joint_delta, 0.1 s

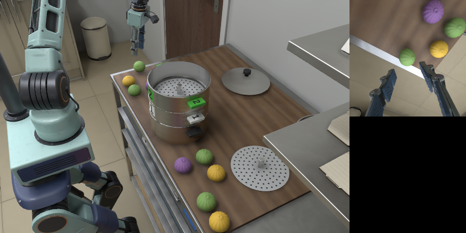R joints -68 44 -44 84 40 68 60, 430 390 140, -9 10 -99, -70 -71 -1, 56. Torso joints 346. Base. Camera 71 -755 789, 32 68 -67, 90 -43 -1

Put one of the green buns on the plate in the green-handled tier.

R500503500497498503503496 B500500500
